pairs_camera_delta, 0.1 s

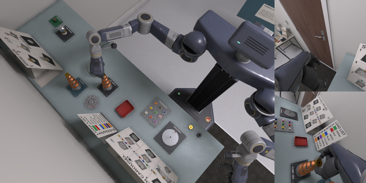R -203 -99 1185, 0 33 94, 4 94 -33, 12, tips 15 27 124, 15 63 126, 7 45 63, -10 43 56, -22 42 51. L 378 377 901, -34 38 86, -21 -92 33, 32, tips 16 -14 124, 15 -79 125, 6 -43 74, -10 -40 66, -21 -39 59. Base. Camera 1300, 0 -33 -94

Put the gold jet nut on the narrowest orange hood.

R: position x=+0 y=-1 z=+0 rotation rx=+0.0 ry=+7.9 rz=+23.0 grip=-1 thumb thumb_x=+1 thumb_y=+0 thumb_z=+0 index index_x=+1 index_y=-1 index_z=-1 middle middle_x=+0 middle_y=+0 middle_z=+0 ring ring_x=+0 ring_y=+0 ring_z=+0 little little_x=+1 little_y=-1 little_z=+1 | L: position x=+0 y=-1 z=+0 grip=-1 thumb thumb_x=+0 thumb_y=+0 thumb_z=+0 index index_x=+0 index_y=+0 index_z=+0 middle middle_x=+0 middle_y=+0 middle_z=-1 ring ring_x=+0 ring_y=+0 ring_z=+0 little little_x=+1 little_y=+0 little_z=+0 | base forward=+0 left=+0 turn_left=+0.0
